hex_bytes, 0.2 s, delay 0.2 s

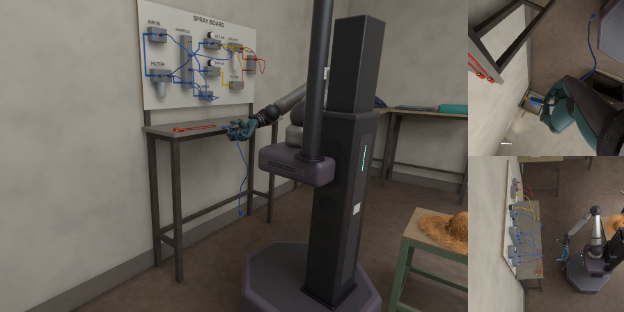R -25 192 1172, -84 -25 -48, -17 97 -20, 0, tips 16 37 106, 19 53 108, 7 45 63, -10 43 56, -22 42 51. Base. Camera 996, 0 25 97, 100 -2 0

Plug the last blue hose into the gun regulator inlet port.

7FC7B3817800800800FFF800800800800800800800800800800800800800800800800800800
